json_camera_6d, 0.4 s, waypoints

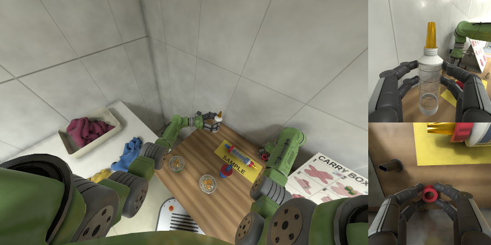R 505 215 770, 2 59 81, -71 -56 42, 19, tips 18 -18 146, 18 17 146, -18 17 146, -18 -17 146. L 209 -6 772, 100 -1 0, 1 79 -61, 40, tips 18 28 146, 18 -28 146, -18 -28 146, -18 28 146. Base. Camera 762, 0 -60 -80
{"right": {"position": [0.505, 0.215, 0.770], "rotation": [-0.702, 0.585, -0.407, -0.712, -0.562, 0.421], "gripper": 0.019, "thumb": [0.018, -0.018, 0.146], "index": [0.018, 0.017, 0.146], "middle": [-0.018, 0.017, 0.146], "ring": [-0.018, -0.017, 0.146]}, "left": {"position": [0.209, -0.006, 0.772], "rotation": [-0.006, -0.610, -0.792, 0.013, 0.792, -0.610], "gripper": 0.040, "thumb": [0.018, 0.028, 0.146], "index": [0.018, -0.028, 0.146], "middle": [-0.018, -0.028, 0.146], "ring": [-0.018, 0.028, 0.146]}, "base": [0.000, 0.000, 0.000]}

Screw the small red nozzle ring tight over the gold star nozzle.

{"right": {"position": [0.505, 0.215, 0.770], "rotation": [-0.702, 0.582, -0.411, -0.712, -0.558, 0.426], "gripper": 0.000, "thumb": [0.018, -0.013, 0.145], "index": [0.018, 0.009, 0.144], "middle": [-0.018, 0.009, 0.144], "ring": [-0.018, -0.010, 0.144]}, "left": {"position": [0.210, -0.007, 0.772], "rotation": [-0.007, -0.610, -0.792, 0.013, 0.792, -0.610], "gripper": 0.026, "thumb": [0.018, 0.007, 0.139], "index": [0.018, 0.002, 0.135], "middle": [-0.018, 0.002, 0.135], "ring": [-0.018, -0.002, 0.135]}, "base": [0.000, 0.000, 0.000]}
